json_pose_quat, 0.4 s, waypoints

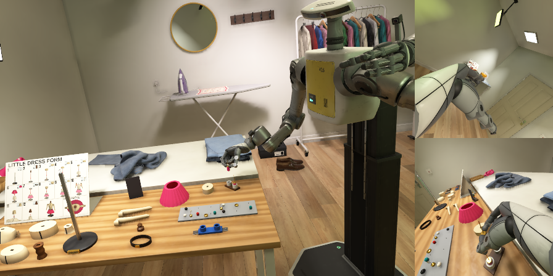R 487 -229 855, 54 54 -64, 70 -71 0, 2, tips 18 38 122, 19 65 124, 7 48 71, -11 45 63. L 328 529 1380, 98 -19 -11, -20 -98 -9, 104, tips 9 10 133, 25 -112 135, 6 -113 135, -11 -113 131. Base. Camera 800 1211 1481, -15 -94 -30, -97 20 -13
{"right": {"position": [0.487, -0.229, 0.855], "rotation": [0.161, -0.840, -0.342, -0.389], "gripper": 0.002, "thumb": [0.018, 0.038, 0.122], "index": [0.019, 0.065, 0.124], "middle": [0.007, 0.048, 0.071], "ring": [-0.011, 0.045, 0.063]}, "left": {"position": [0.328, 0.529, 1.380], "rotation": [0.034, 0.738, -0.106, 0.665], "gripper": 0.104, "thumb": [0.009, 0.010, 0.133], "index": [0.025, -0.112, 0.135], "middle": [0.006, -0.113, 0.135], "ring": [-0.011, -0.113, 0.131]}, "base": [0.000, 0.000, 0.000]}

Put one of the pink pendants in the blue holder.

{"right": {"position": [0.505, -0.140, 0.897], "rotation": [0.157, -0.843, -0.336, -0.390], "gripper": 0.000, "thumb": [0.017, 0.042, 0.121], "index": [0.019, 0.061, 0.122]}, "left": {"position": [0.328, 0.530, 1.380]}}
